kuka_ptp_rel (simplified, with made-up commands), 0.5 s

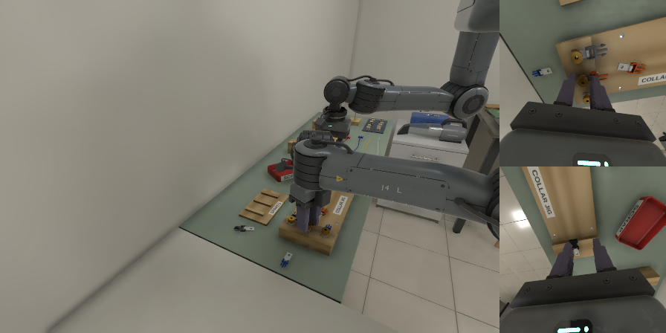R joints -10 14 -34 117 28 -102 99, 311 -131 924, 0 0 -100, 100 0 0, 38. L joints -16 1 -7 106 -66 -91 -129, 281 137 857, 0 0 -100, -38 -92 0, 30. Torso joints 585. Base. Camera 139 614 1279, 48 -74 -47, -85 -53 -4

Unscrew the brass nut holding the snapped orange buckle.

L: PTP_REL {A1 0.04, A2 0.10, A3 -0.13, A4 -0.02, A5 0.06, A6 0.02, A7 0.09}
L: GRIP(0.0)
